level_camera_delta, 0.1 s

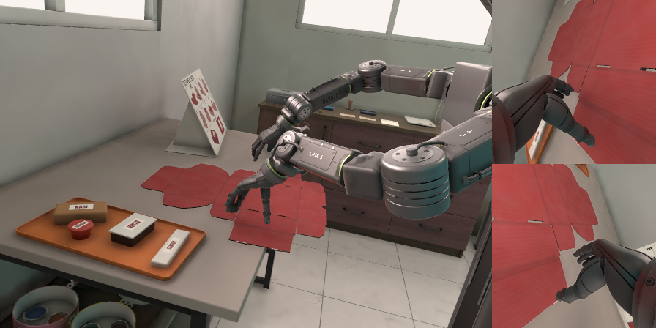R 125 412 1246, 2 98 21, -93 10 -36, 70, tips 13 1 105, 18 86 105, 3 80 105, -10 78 102, -24 78 91. L 62 420 818, -5 98 -21, 78 -10 -61, 81, tips 13 10 103, 18 -89 104, 4 -89 105, -11 -90 102, -24 -88 86. Base. Camera 1261, 4 34 94, 99 -12 0

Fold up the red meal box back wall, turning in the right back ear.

R487488495491486509495t500502500i500495501m500498500r500499500l500500500 L523491542510496508500t500500500i500500500m500500500
